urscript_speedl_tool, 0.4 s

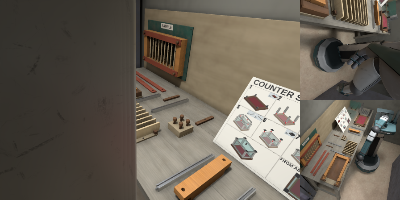R -422 366 698, -39 88 -27, 84 22 -50, 54, tips 15 12 124, 21 82 125, 4 82 125. Base. Camera 482, 2 49 87, 100 -3 0

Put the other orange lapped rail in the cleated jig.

speedl(in_tool([0.000, 0.000, 0.000, 0.00, 0.00, 0.00]), a=5)
rq_move(111)
set_thumb([0.000, 0.000, 0.000])
set_index([0.000, 0.000, 0.000])
set_middle([0.000, 0.000, 0.000])
set_base([-0.023, 0.000, -0.002])
